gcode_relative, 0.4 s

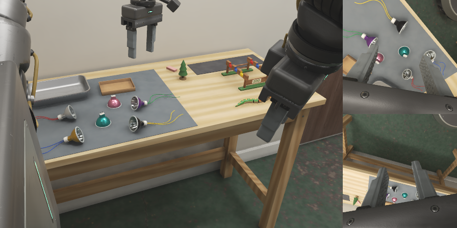R 446 82 328, 0 29 -96, -87 -48 -14, 36. L 396 574 255, -9 -3 -100, -83 -55 9, 64. Camera 176 -202 584, 31 77 -55, 93 -36 1

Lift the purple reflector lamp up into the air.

T1 G91 G1 X-3.8 Y12.9 Z-10.6 A5.1 B13.6 C-28.9 S36.4
T2 G91 G1 X13.5 Y30.8 Z-37.3 A-4.3 B0.7 C-29.7 S64.0
